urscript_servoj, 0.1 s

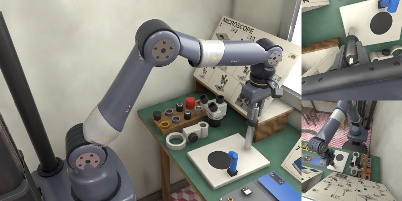R joints 11 44 56 0 80 76, 607 -109 186, 0 0 -100, -100 -4 0, 25. Torso joints 408. Base. Camera -2 -611 766, 34 75 -57, 89 -45 -6
servoj([0.1962, 0.7646, 0.9769, -0.0028, 1.3999, 1.3310])
rq_move(198)
set_torso([0.408])
set_base([0.000, 0.000, 0.0000])

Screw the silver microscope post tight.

servoj([0.1927, 0.7622, 0.9809, -0.0085, 1.3938, 1.5274])
rq_move(254)
set_base([0.000, 0.000, -0.0004])
